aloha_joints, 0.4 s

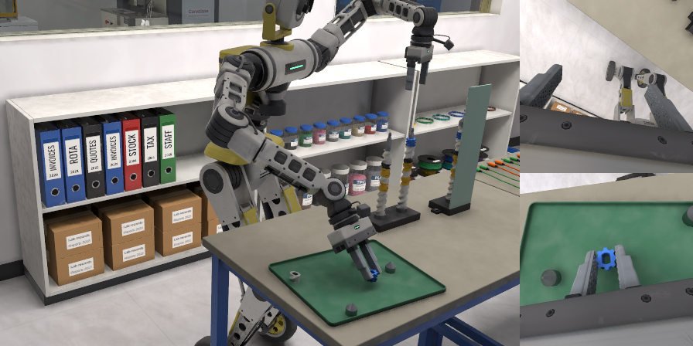R joints 69 59 -98 82 -141 35 67, 583 -402 39, 66 -13 -74, -19 -98 0, 24. L joints -19 126 29 109 124 -84 32, 378 317 332, 0 0 -100, 0 -100 0, 110. Torso joints 397. Base. Camera 1030 -1572 741, -51 78 -36, 83 56 4
[-0.327, 2.207, 0.499, 1.901, 2.167, -1.466, 0.562, 1.00, 1.201, 1.033, -1.704, 1.433, -2.466, 0.617, 1.161, 0.22, 0.397, 0.000, 0.000, 0.000]

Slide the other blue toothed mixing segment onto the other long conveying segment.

[-0.328, 2.206, 0.499, 1.901, 2.167, -1.466, 0.562, 1.00, 1.272, 1.105, -1.645, 1.727, -2.486, 0.869, 1.227, 0.00, 0.397, 0.000, 0.000, 0.000]
